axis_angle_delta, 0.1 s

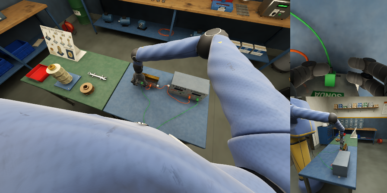R 577 325 39, 0 0 -100, -14 99 0, 32, tips 0 -28 159, 15 27 160, -15 26 160. Base. Camera 111 28 865, 40 20 -89, 45 -89 0

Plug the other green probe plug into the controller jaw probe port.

position: -0.2 0.0 0.4; rotation: 0.01 0.24 0.97 0.5; gripper: 3.1; thumb: 0.0 0.2 0.0; index: 0.0 0.1 -0.1; middle: 0.0 0.0 0.0
base: 0.0 0.0 0.0
